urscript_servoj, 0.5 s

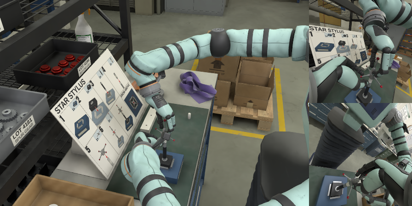R joints 80 27 -66 65 153 -110 -54, 457 -13 1051, 0 1 -100, -79 61 0, 17, tips 13 25 104, 20 54 106, 6 54 105. L joints 57 50 -65 94 126 -34 23, 468 22 1031, -40 -72 -57, -87 49 0, 7, tips 12 -25 105, 13 -53 106, 5 -37 62. Torso joints 340. Base. Camera 284 649 1649, 24 -77 -59, -96 -28 -2
servoj([1.3938, 0.4696, -1.1472, 1.1341, 2.6648, -1.9260, -0.9503]) # right
rq_move(201) # right
set_thumb([0.013, 0.025, 0.104]) # right
set_index([0.020, 0.054, 0.106]) # right
set_middle([0.006, 0.054, 0.105]) # right
servoj([0.9965, 0.8756, -1.1289, 1.6473, 2.2004, -0.5849, 0.3948]) # left
rq_move(232) # left
set_thumb([0.012, -0.025, 0.105]) # left
set_index([0.013, -0.053, 0.106]) # left
set_middle([0.005, -0.037, 0.062]) # left
set_torso([0.340])
set_base([0.000, 0.000, 0.0000])

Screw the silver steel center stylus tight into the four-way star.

servoj([1.4440, 0.3751, -1.1734, 0.9898, 2.7907, -2.1703, -1.0622]) # right
rq_move(239) # right
set_thumb([0.013, 0.028, 0.105]) # right
set_index([0.020, 0.047, 0.106]) # right
set_middle([0.006, 0.045, 0.105]) # right
servoj([0.9969, 0.8747, -1.1291, 1.6466, 2.2003, -0.5850, 0.3950]) # left
set_index([0.013, -0.053, 0.105]) # left
set_base([0.000, 0.000, -0.0001])
